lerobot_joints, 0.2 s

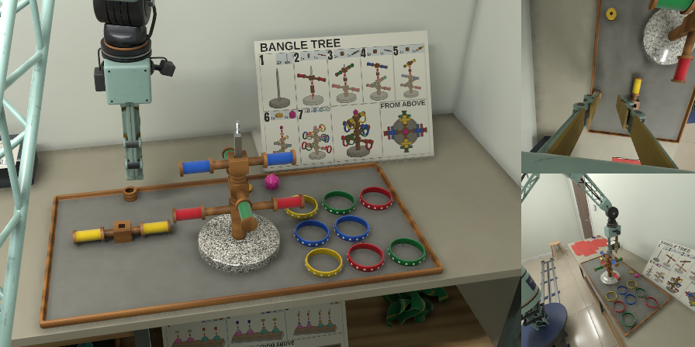R joints 11 47 91 4 42 76, 870 -150 926, 1 5 -100, -100 1 -1, 44. Torso joints 144. Camera -222 -197 1642, 80 -16 -57, -19 -98 1
{"j1.pos": 11.3, "j2.pos": 46.8, "j3.pos": 91.3, "j4.pos": 4.4, "j5.pos": 41.6, "j6.pos": 75.9, "grip.pos": 25, "t1.pos": 144.4}

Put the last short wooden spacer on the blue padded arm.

{"j1.pos": 9.0, "j2.pos": 49.9, "j3.pos": 87.4, "j4.pos": 0.6, "j5.pos": 42.9, "j6.pos": 80.5, "grip.pos": 25, "t1.pos": 144.4}
